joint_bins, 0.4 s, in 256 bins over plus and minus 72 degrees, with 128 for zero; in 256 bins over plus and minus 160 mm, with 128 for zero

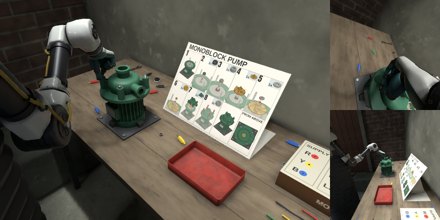R joints 16 6 101 -3 -81 4, 516 -290 190, -1 -9 -100, 99 -11 0, 2, tips 18 34 105, 19 58 107, 7 44 71, -10 41 63, -21 39 57. Torso joints 443. Base. Camera -301 -446 592, 82 -7 -57, -10 -100 -1

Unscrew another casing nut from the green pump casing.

141 149 115 195 111 55 0 128 130 127 129 125 126 128 128 125 128 128 125 128 129 125 128 128 128 128
